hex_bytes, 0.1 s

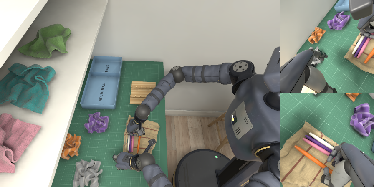R -6 1042 535, 39 92 -4, -92 39 7, 7, tips 17 31 107, 18 62 108, 6 43 74, -10 41 66, -21 39 60. L -62 964 340, 0 100 0, 89 0 -46, 96, tips 15 12 123, 24 -106 124, 7 -106 125, -10 -40 66, -21 -39 60. Base. Camera 1840, 0 78 63, 100 0 0

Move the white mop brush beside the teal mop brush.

8047F87FB800800800E2C800800800800800800800800800800800800800800800800800800800800800000800800800800800800800800800800800800800800800800800800
